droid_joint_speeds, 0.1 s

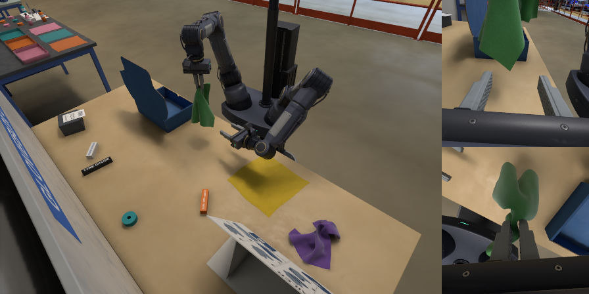R joints -44 24 -16 65 -11 101 -2, 432 -73 1100, 0 0 -100, 50 -87 0, 9. L joints 22 37 14 98 50 81 -130, 441 86 937, -16 -98 -12, -99 16 1, 59. Torso joints 390. Base. Camera 1095 649 1675, -52 -49 -70, -64 77 -6

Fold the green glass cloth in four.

[-0.04, 0.06, -0.09, -0.16, 0.04, 0.06, -0.67, 1.00, 0.03, 0.14, 0.06, -0.02, 0.08, 0.10, -0.09, 0.47, -0.003, 0.000, 0.000, 0.00]
